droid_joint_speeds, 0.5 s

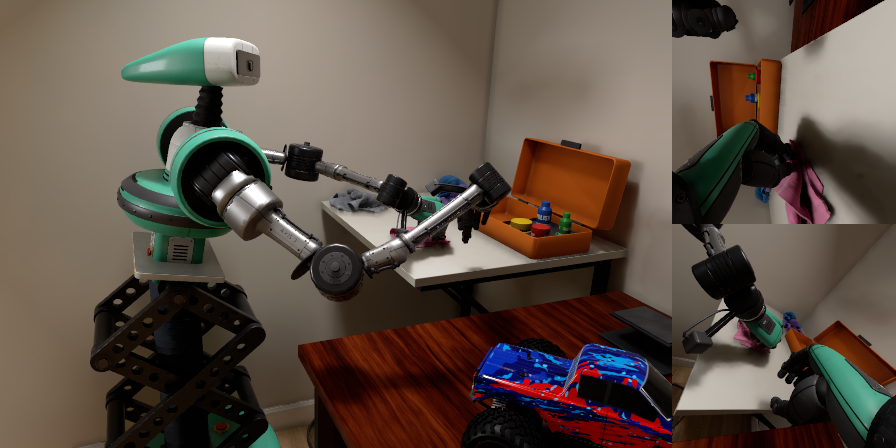R joints 53 42 -6 81 91 -90 -51, 582 -291 103, 14 30 -94, 42 85 33, 28, tips 15 25 124, 21 69 125, 4 68 125, -12 69 122, -28 71 109. L joints 90 -11 -88 64 21 -92 38, 609 -100 33, 31 63 -72, -92 37 -7, 0, tips 15 -42 124, 21 -57 126, 4 -50 125, -13 -49 122, -28 -51 109. Torso joints 189. Base. Camera -102 -1298 498, 33 89 -31, 94 -35 1

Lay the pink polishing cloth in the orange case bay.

[0.00, 0.00, 0.00, 0.00, 0.00, 0.00, 0.00, 0.71, 0.000, 0.000, 0.000, 0.000, 0.000, 0.000, 0.000, 0.000, 0.000, 0.000, 0.000, 0.000, 0.000, 0.000, 0.000, 0.00, 0.00, 0.02, 0.01, 0.01, 0.01, -0.01, 0.68, -0.002, 0.034, 0.004, 0.000, -0.024, 0.000, 0.002, -0.026, 0.000, 0.002, -0.029, 0.000, 0.004, -0.028, -0.003, 0.000, 0.000, 0.000, 0.000]
